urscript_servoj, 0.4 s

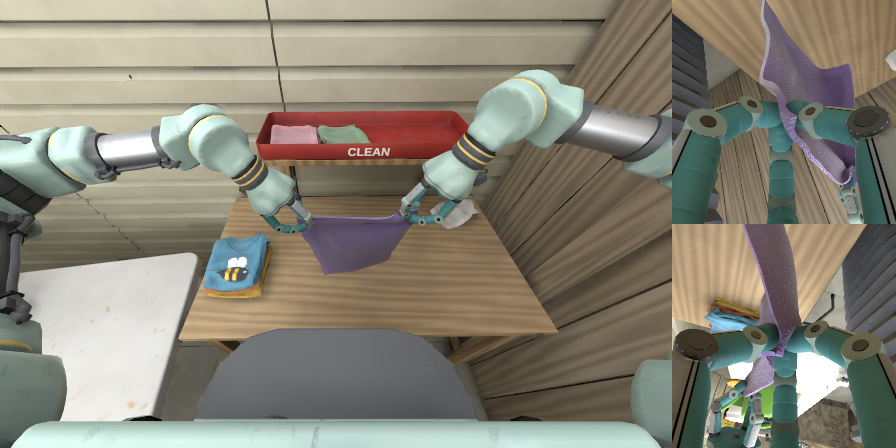R joints 103 52 -92 116 -95 88 48, 438 -160 355, 1 39 -92, -98 18 6, 1, tips 0 -10 143, 5 4 141, -6 5 142. L joints 97 43 -91 119 -99 74 51, 440 71 324, 4 -48 -88, 100 -2 6, 0, tips 0 9 143, 6 -5 142, -4 -5 142. Torso joints 427. Base. Head 0 48. Camera 105 0 700, 67 0 -75, 0 -100 0
servoj([1.8023, 0.9102, -1.5993, 2.0207, -1.6587, 1.5272, 0.8415]) # right
rq_move(254) # right
set_thumb([0.000, -0.010, 0.143]) # right
set_index([0.005, 0.004, 0.141]) # right
set_middle([-0.006, 0.005, 0.142]) # right
servoj([1.6905, 0.7571, -1.5874, 2.0695, -1.7339, 1.2859, 0.8982]) # left
rq_move(255) # left
set_thumb([0.000, 0.009, 0.143]) # left
set_index([0.006, -0.005, 0.142]) # left
set_middle([-0.004, -0.005, 0.142]) # left
set_torso([0.427])
set_base([0.000, 0.000, 0.0000])
set_head([0.0002, 0.8382])

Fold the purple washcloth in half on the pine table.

servoj([1.7605, 0.9240, -1.6023, 2.0286, -1.6593, 1.4875, 0.7460]) # right
rq_move(206) # right
set_thumb([0.000, 0.014, 0.126]) # right
set_index([-0.021, -0.012, 0.115]) # right
set_middle([0.022, -0.012, 0.115]) # right
servoj([1.7689, 0.7205, -1.6041, 2.0230, -1.6856, 1.4154, 0.8703]) # left
rq_move(201) # left
set_thumb([0.000, -0.016, 0.126]) # left
set_index([-0.022, 0.013, 0.115]) # left
set_middle([0.023, 0.013, 0.114]) # left
set_base([0.000, 0.000, 0.0004])
